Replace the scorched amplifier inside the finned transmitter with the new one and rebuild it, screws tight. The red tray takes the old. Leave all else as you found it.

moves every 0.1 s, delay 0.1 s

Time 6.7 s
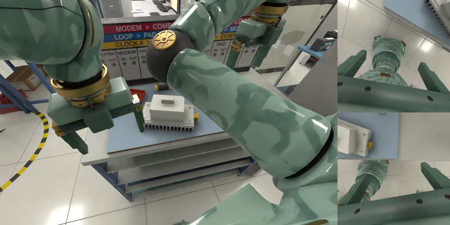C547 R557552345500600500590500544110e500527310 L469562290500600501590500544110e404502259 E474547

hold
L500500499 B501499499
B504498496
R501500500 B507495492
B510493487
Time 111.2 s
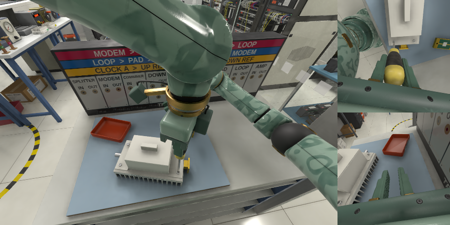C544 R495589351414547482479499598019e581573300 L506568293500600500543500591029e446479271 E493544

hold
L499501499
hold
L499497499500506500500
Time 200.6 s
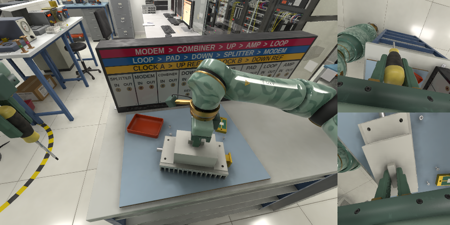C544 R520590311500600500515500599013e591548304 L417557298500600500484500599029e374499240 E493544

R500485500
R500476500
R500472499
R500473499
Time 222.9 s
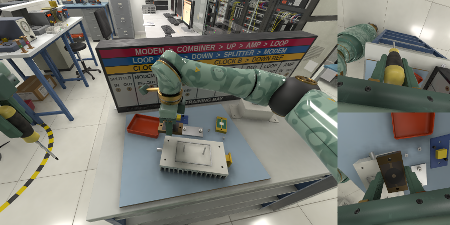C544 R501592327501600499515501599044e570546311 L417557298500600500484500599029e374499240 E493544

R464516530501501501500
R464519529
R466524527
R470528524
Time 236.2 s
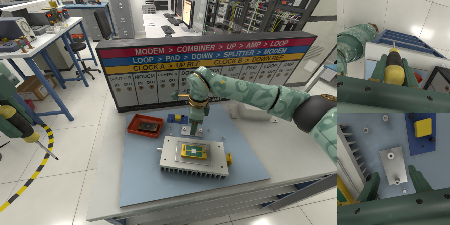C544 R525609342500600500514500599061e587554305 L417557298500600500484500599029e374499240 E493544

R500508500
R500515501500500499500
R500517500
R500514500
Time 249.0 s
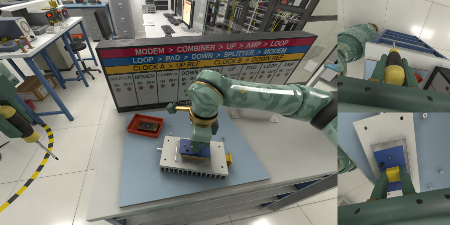C544 R521596311500600500514500599025e592550304 L417557298500600500484500599029e374499240 E493544

hold
hold
hold
R500499500500500500515
hold
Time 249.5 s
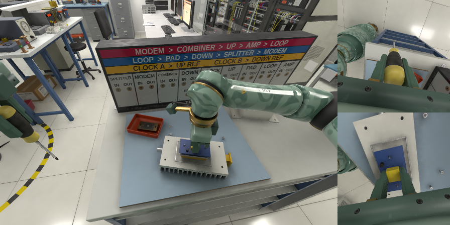C544 R521596311500600500514500599025e592550304 L417557298500600500484500599029e374499240 E493544

hold
hold
R500495499
R500487499
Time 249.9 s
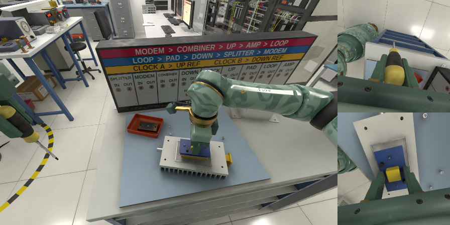C544 R521596311500600500514500599040e592550304 L417557298500600500484500599029e374499240 E493544

R505482503500500500490
R514483510
R525488518
R534494525
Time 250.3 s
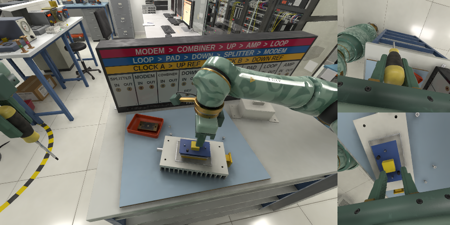C544 R523590313500600500514500599030e594546303 L417557298500600500484500599029e374499240 E493544

R539499529
R540501529
R540502529
R540503530
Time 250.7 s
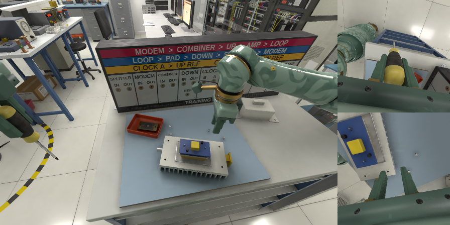C544 R541589326499600499514501599030e605543297 L417557298500600500484500599029e374499240 E493544

R540504530
R540505530
R540505529
R540505530
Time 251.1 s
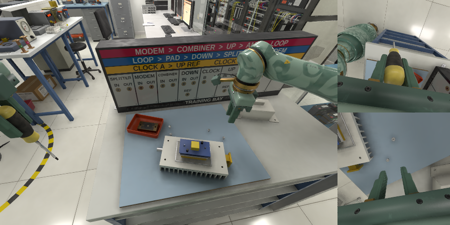C544 R559591339500600499514501599030e612542291 L417557298500600500484500599029e374499240 E493544

R539505530
R539505530
R540504530
R539504530
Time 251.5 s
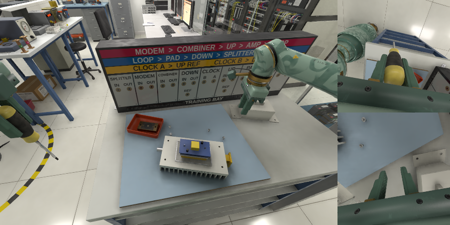C544 R577593352500600499514501599030e613541290 L417557298500600500484500599029e374499240 E493544

R539505530
R539505530501500500500
R538505530
R536504528
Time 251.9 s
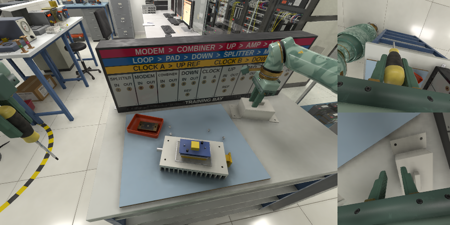C544 R594595365499600499514501599030e609541294 L417557298500600500484500599029e374499240 E493544

R529503523
R520502517
R511501510
R504500505
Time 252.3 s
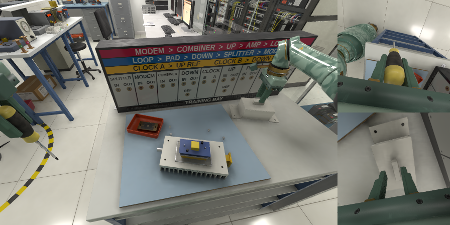C544 R605597373499600499514501599030e599540301 L417557298500600500484500599029e374499240 E493544

hold
hold
hold
hold
R501508499
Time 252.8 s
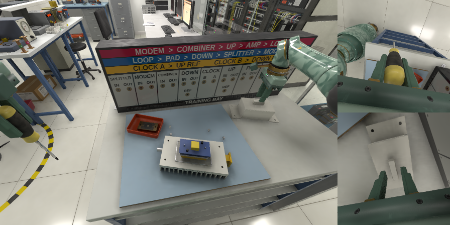C544 R606597374500600500514500599030e596540303 L417557298500600500484500599029e374499240 E493544

R503515499
R502516499
R501514499
R500508499
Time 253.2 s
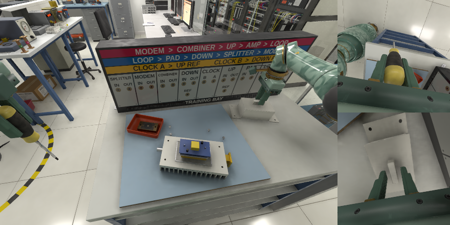C544 R607602374500600500514500599030e596543303 L417557298500600500484500599029e374499240 E493544

hold
hold
R500499500500500500470
hold
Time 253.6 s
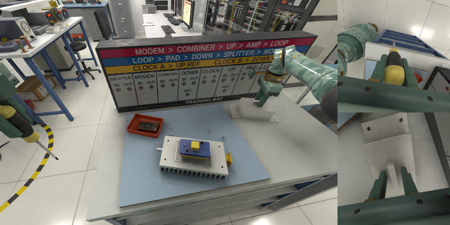C544 R607604374500600500514500599030e596544303 L417557298500600500484500599029e374499240 E493544

hold
hold
hold
R500493499
R500488499
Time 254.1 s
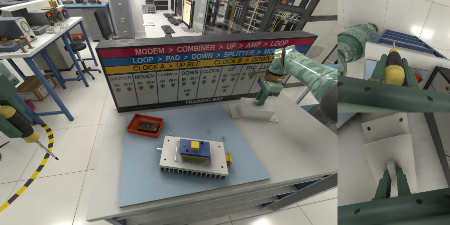C544 R607604374500600500514500599013e595544303 L417557298500600500484500599029e374499240 E493544

R500484499
R500483499
R500489499
R500495500
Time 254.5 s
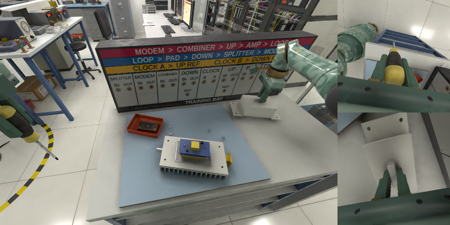C544 R607599374500600500514500599013e596541303 L417557298500600500484500599029e374499240 E493544

hold
hold
R499498499
hold
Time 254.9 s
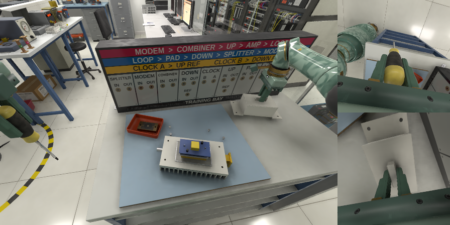C544 R607598374500600500514500599013e596541303 L417557298500600500484500599029e374499240 E493544

R496496496
R488493490
R477488482
R468484475
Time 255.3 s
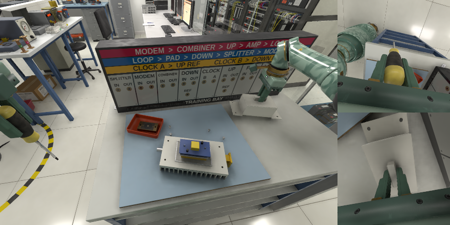C544 R605597372500600500514500599013e600540300 L417557298500600500484500599029e374499239 E493544

R462482470
R460481469
R460482469
R460482469
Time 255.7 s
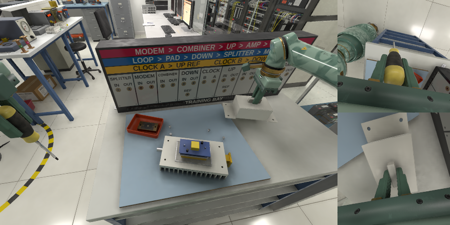C544 R589591361500600501514499599013e611539292 L417557298500600500484500599029e374499240 E493544

R459481469
R459481470500500500500
R460482470
R460482470
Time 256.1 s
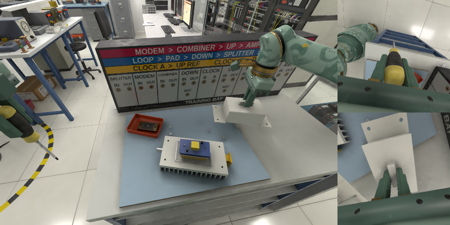C544 R572584349500600501514499599013e614537290 L417557298500600500484500599029e374499240 E493544

R459481469
R459481469
R459483469
R459486469
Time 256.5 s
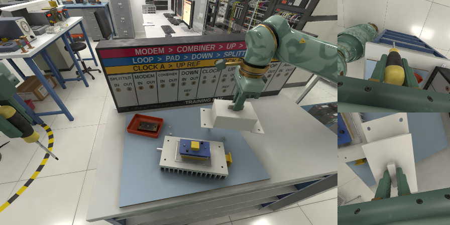C544 R555576336500600501515499599013e611535292 L417557298500600500484500599029e374499240 E493544

R459490470
R457494468
R457498468
R457499468500499500500
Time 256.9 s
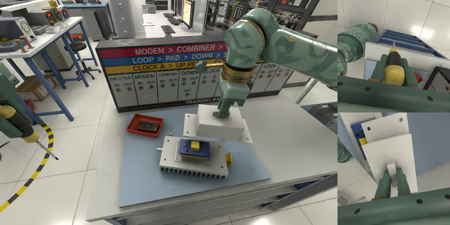C544 R537573323500600501515499599013e603535299 L417557298500600500484500599029e374499240 E493544

R464507473
R474521480
R485531488
R494532495
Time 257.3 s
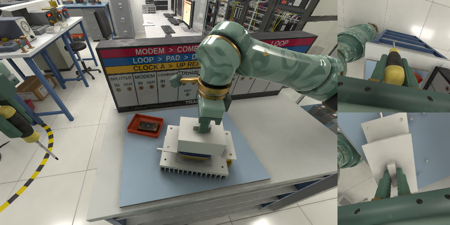C544 R522577312500600501514499599013e592539305 L417557298500600500484500599029e374499240 E493544

R499523499
R500511499
hold
hold
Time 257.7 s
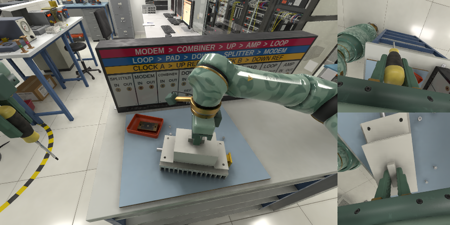C544 R520588311500600501514499599013e591546305 L417557298500600500484500599029e374499240 E493544

hold
R500499499
R500502499500501500500
R500505499
R501506500
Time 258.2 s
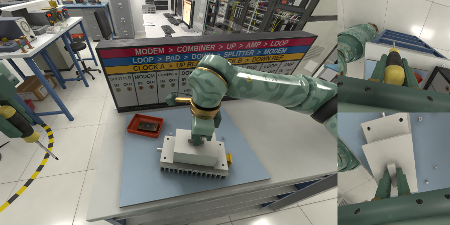C544 R520588310500600501514499599013e591546305 L417557298500600500484500599029e374499240 E493544

R501503499
R500501499
hold
hold
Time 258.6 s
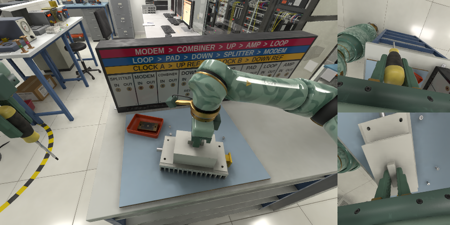C544 R520590311499600501515499599013e591548304 L417557298500600500484500599029e373499240 E493544

R500499500
R501499500
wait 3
R501498500
hold
R501499499500499500500
hold
hold
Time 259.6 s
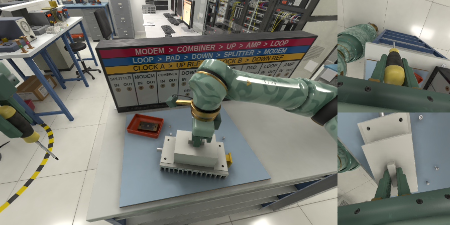C544 R521590311500600501514499599013e592547304 L417557298500600500484500599029e374499240 E493544

R500500500500500499516
hold
hold
hold
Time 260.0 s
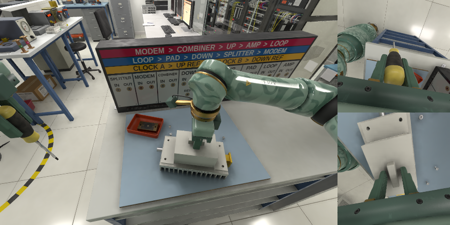C544 R521590311500600501514499599029e592547304 L417557298500600500484500599029e374499240 E493544

R501498499
R501489499
R499479500500499500490
R495478507500495500500
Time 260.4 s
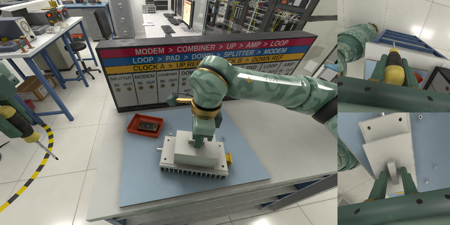C544 R521587311500600501513499599029e592546305 L417557298500600500484500599029e374499240 E493544

R492484514500491500500
R488492521500487500500
R485499525500483501500
R484504527500482501500
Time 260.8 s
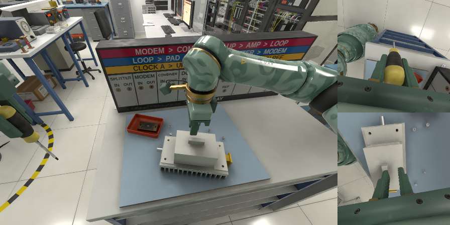C544 R518582316500600500501500600019e588540307 L417557298500600500484500599029e374499240 E493544

R485508527500482500500
R485513526500482500500
R485518526501482500500
R485526526501482501500
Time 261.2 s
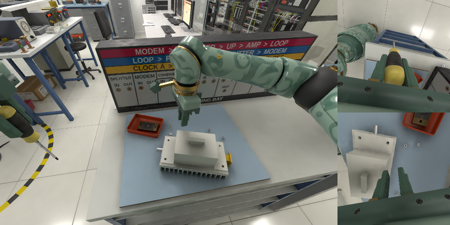C544 R510586330500600499471501596019e580539309 L417557298500600500484500599029e374499240 E493544

R484534526500482501500
R484538527500483500500
R485538526501483500500
R488532521501485501500
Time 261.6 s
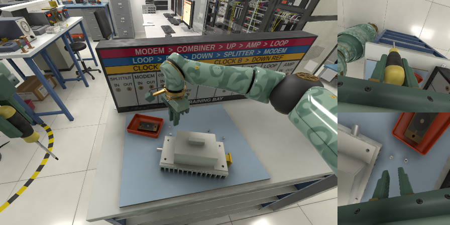C544 R504601341501600499447501585019e570544311 L417557298500600500484500599029e374499240 E493544

R491524516501489501500
R495513508501494500500
R498505502501498500500
hold
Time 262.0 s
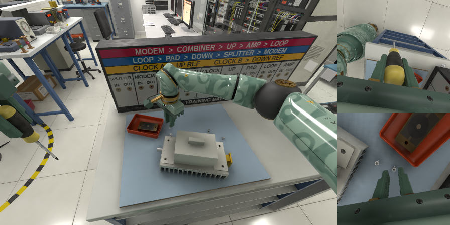C544 R500609347501600499436501576019e563548311 L417557298500600500484500599029e374499240 E493544

hold
R501506499
R501512500
R500513500500500501500
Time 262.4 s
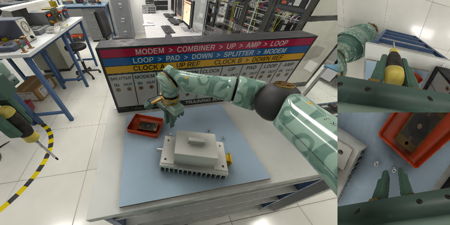C544 R500610347500600500436500577019e563549311 L417557298500600500484500599029e374499240 E493544

R500511500
hold
hold
R500500500501501500480
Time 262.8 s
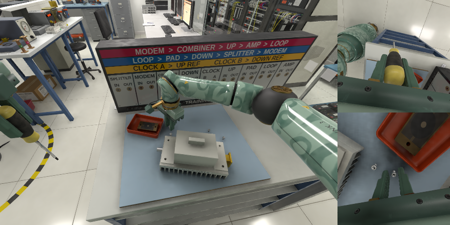C544 R500615347499600500436500576019e563552311 L417557298500600500484500599029e374499240 E493544

hold
R500500499500500500500
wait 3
R500495499
R500489498
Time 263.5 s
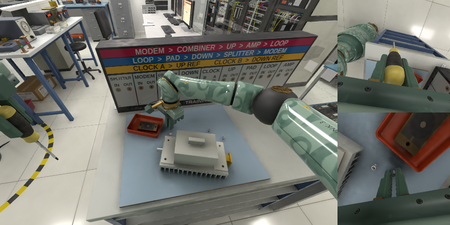C544 R500615347499600500436499577009e563552311 L417557298500600500484500599029e374499240 E493544

R500480493
R500473485
R499468475
R498468466
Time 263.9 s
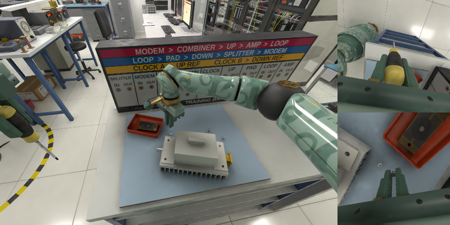C544 R500607344499600501436499577009e565548311 L417557298500600500484500599029e374499240 E493544

R497471461
R497478460
R498496468
R499512479
